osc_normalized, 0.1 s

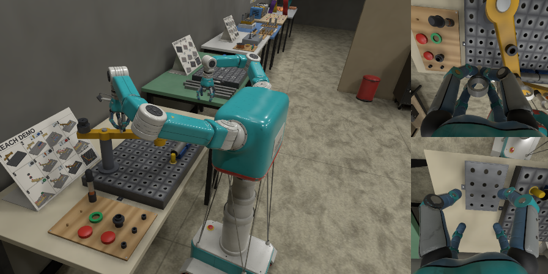R 395 -315 179, 1 1 -100, 54 84 1, 80, tips 0 -47 123, 47 0 123, 0 47 123, -47 0 123. L 463 370 270, 1 2 -100, 84 -54 0, 10, tips 0 11 122, 13 0 123, 0 -12 123, -11 0 123. Base. Camera -277 1207 868, 34 -79 -50, -90 -43 7

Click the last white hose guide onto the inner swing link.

[0.000, 0.000, 0.000, 0.000, 0.000, 0.000, -0.27, 0.000, 0.000, 0.000, 0.000, 0.000, 0.000, 0.000, 0.000, 0.000, 0.000, 0.000, 0.000, 0.054, -0.068, 0.024, -0.002, 0.009, 0.109, 1.00, 0.000, 0.000, 0.000, 0.000, 0.000, 0.000, 0.000, 0.000, 0.000, 0.000, 0.000, 0.000, 0.000, 0.000, 0.000]
